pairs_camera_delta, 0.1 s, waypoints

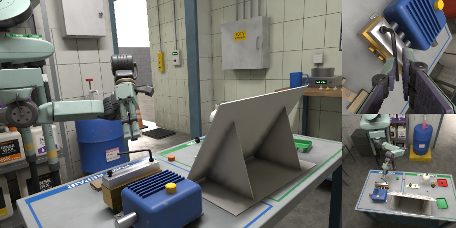R -110 57 701, 20 89 -41, -10 -40 -91, 8. Base. Camera 361, -6 -98 -20

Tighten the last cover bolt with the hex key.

position x=+5 y=+21 z=+11 rotation rx=-20.0 ry=+2.6 rz=+3.1 grip=+14 | base forward=+0 left=+0 turn_left=+0.0
